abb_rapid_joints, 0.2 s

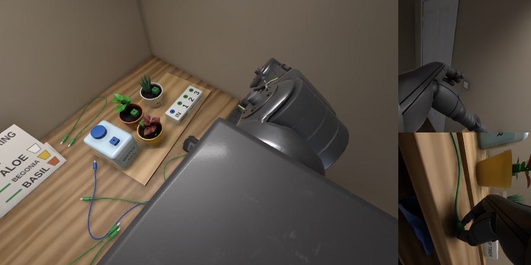R joints 26 60 -100 114 -27 -78 77, 303 -312 12, 15 -57 -81, 97 25 1, 1, tips 12 31 104, 13 52 106, 5 37 58, -8 34 52, -17 33 47. L joints 29 124 5 139 65 -67 140, 430 340 636, 82 -17 -55, -36 -90 -25, 81, tips 13 10 103, 18 -89 104, 3 -89 105, -11 -90 102, -24 -88 86. Torso joints 917. Base. Head -54 60. Camera 90 -53 710, 29 -40 -87, -81 -59 0
T_ROB_R: MoveAbsJ [25.9,60.2,-99.7,114.0,-27.5,-77.5,77.0], vmax, fine, tool0;
T_ROB_R: g_MoveTo 1.0;
T_ROB_R: Set_thumb [12.3,31.0,104.2];
T_ROB_R: Set_index [12.6,52.4,106.1];
T_ROB_R: Set_middle [5.3,36.8,57.8];
T_ROB_R: Set_ring [-8.0,33.9,51.6];
T_ROB_R: Set_little [-17.1,32.7,46.9];
T_ROB_L: MoveAbsJ [28.9,124.1,4.7,139.0,64.9,-66.6,139.8], vmax, fine, tool0;
T_ROB_L: g_MoveTo 80.6;
T_ROB_L: Set_thumb [12.6,10.3,103.3];
T_ROB_L: Set_index [17.7,-89.0,104.3];
T_ROB_L: Set_middle [3.3,-89.5,105.3];
T_ROB_L: Set_ring [-10.6,-90.1,102.1];
T_ROB_L: Set_little [-23.7,-87.9,85.7];
Set_torso [916.9];
Set_base [0.0,0.0,0.0];
Set_head [-53.8,60.2];

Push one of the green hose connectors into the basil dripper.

T_ROB_R: MoveAbsJ [25.9,60.2,-99.8,113.7,-27.2,-77.2,77.0], vmax, fine, tool0;
T_ROB_R: g_MoveTo 0.0;
T_ROB_R: Set_thumb [13.3,39.0,102.2];
T_ROB_R: Set_index [14.6,41.4,103.1];
T_ROB_R: Set_middle [5.3,36.8,55.8];
T_ROB_R: Set_ring [-8.0,33.9,49.6];
T_ROB_R: Set_little [-17.1,32.7,44.9];
T_ROB_L: MoveAbsJ [28.7,124.2,4.8,138.9,64.9,-66.6,139.8], vmax, fine, tool0;
Set_base [0.0,-0.1,0.0];
